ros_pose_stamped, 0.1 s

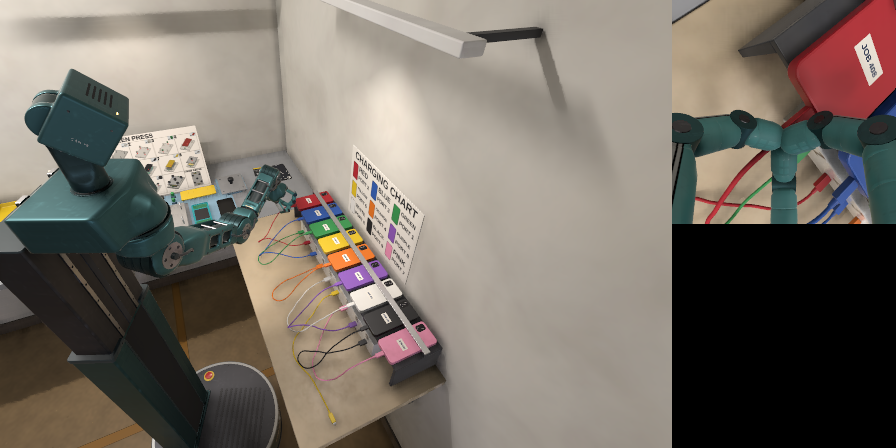R 325 600 112, 48 17 -86, 71 -65 27, 0, tips 0 -9 136, 5 3 134, -9 5 137. Base. Camera 445 -524 1016, 5 74 -67, 100 -4 3
pose: {position: {x: 0.3247, y: 0.6000, z: 0.1116}, orientation: {x: 0.872, y: 0.415, z: 0.260, w: 0.029}}
gripper: {position: 0.0004}
thumb: {thumb_x: 0.0000, thumb_y: -0.0094, thumb_z: 0.1363}
index: {index_x: 0.0054, index_y: 0.0031, index_z: 0.1341}
middle: {middle_x: -0.0085, middle_y: 0.0049, middle_z: 0.1366}
base: {forward: 0.0000, left: 0.0000, turn_left: 0.000}

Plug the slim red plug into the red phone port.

pose: {position: {x: 0.3260, y: 0.5996, z: 0.1114}, orientation: {x: 0.871, y: 0.414, z: 0.262, w: 0.028}}
gripper: {position: 0.0034}
thumb: {thumb_x: 0.0000, thumb_y: 0.0054, thumb_z: 0.1242}
index: {index_x: -0.0105, index_y: -0.0058, index_z: 0.1189}
middle: {middle_x: 0.0114, middle_y: -0.0060, middle_z: 0.1175}
base: {forward: 0.0002, left: 0.0000, turn_left: -0.001}
